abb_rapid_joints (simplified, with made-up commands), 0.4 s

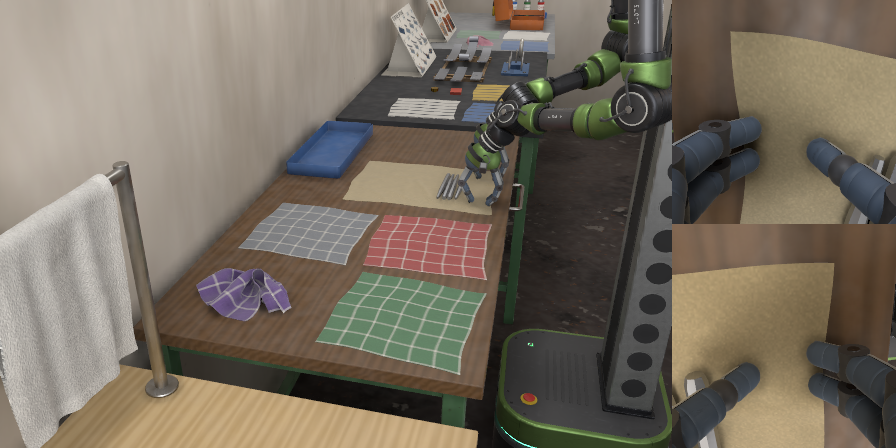R joints -34 -22 99 -30 -47 -130, 332 -98 857, 0 0 -100, -100 1 0, 30, tips 0 -24 145, 12 23 146, -12 23 146. L joints -38 -19 97 -31 -49 -128, 339 71 858, 0 0 -100, 100 -1 0, 30, tips 0 24 146, 12 -23 147, -12 -23 147. Torso joints 813. Base. Camera 252 1702 1585, 26 -86 -45, -96 -28 -3
T_ROB_R: MoveAbsJ [-34.1,-22.0,99.2,-30.0,-46.9,-130.5], v10, fine, tool0;
T_ROB_R: g_MoveTo 30.3;
T_ROB_R: Set_thumb [0.0,-24.4,145.1];
T_ROB_R: Set_index [11.5,23.0,146.2];
T_ROB_R: Set_middle [-11.5,23.0,146.3];
T_ROB_L: MoveAbsJ [-38.4,-19.1,97.2,-31.3,-49.3,-127.8], v10, fine, tool0;
T_ROB_L: g_MoveTo 29.6;
T_ROB_L: Set_thumb [0.0,23.6,145.7];
T_ROB_L: Set_index [11.5,-23.0,146.8];
T_ROB_L: Set_middle [-11.5,-23.0,146.8];
Set_torso [812.9];
Set_base [0.0,0.0,0.0];

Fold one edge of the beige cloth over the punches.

T_ROB_R: MoveAbsJ [-34.1,-21.9,98.8,-30.2,-46.7,-130.2], v10, fine, tool0;
T_ROB_R: g_MoveTo 18.4;
T_ROB_R: Set_thumb [0.0,-16.3,143.0];
T_ROB_R: Set_index [11.5,17.1,145.0];
T_ROB_R: Set_middle [-11.5,16.6,144.9];
T_ROB_L: MoveAbsJ [-38.4,-18.9,96.7,-31.4,-49.0,-127.6], v10, fine, tool0;
T_ROB_L: g_MoveTo 30.5;
T_ROB_L: Set_thumb [0.0,23.9,145.3];
T_ROB_L: Set_index [11.5,-23.8,146.6];
T_ROB_L: Set_middle [-11.5,-23.8,146.7];
Set_base [0.1,0.2,0.0];
